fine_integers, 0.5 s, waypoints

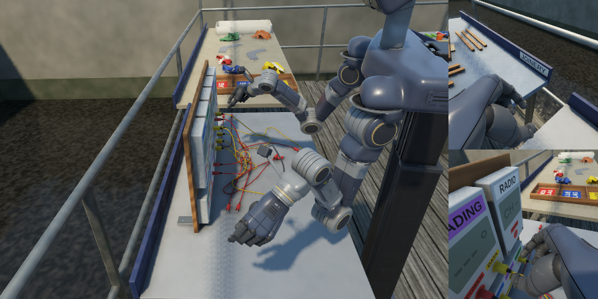R 565 -257 253, 64 13 -76, 27 -96 7, 15, tips 14 26 124, 15 69 125, 7 43 72, -10 41 61, -22 41 55. L 378 461 242, 61 -8 -79, -17 -98 -3, 15, tips 15 -26 124, 15 -68 126, 6 -44 74, -10 -40 66, -21 -39 59. Base. Camera 252 985 809, 23 -82 -53, -97 -25 -3
56483,-25718,25257,-28858,-4342,-10738,1543,1420,2575,12431,1488,6943,12507,667,4293,7157,-1015,4090,6065,-2223,4054,5522,37804,46059,24240,29359,-2729,10112,1460,1466,-2619,12425,1508,-6800,12569,616,-4358,7402,-979,-4034,6598,-2088,-3915,5945,0,0,0

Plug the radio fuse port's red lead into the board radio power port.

55374,-25978,25612,-28870,-4334,-10719,1561,1434,2537,12437,1480,6860,12495,572,4379,7459,-992,4141,6525,-2121,3895,5833,37838,46069,24226,29365,-2731,10092,1411,1484,-2626,12427,1493,-6760,12564,579,-4323,7356,-985,-4027,6539,-2145,-3927,5892,-8,-4,-1
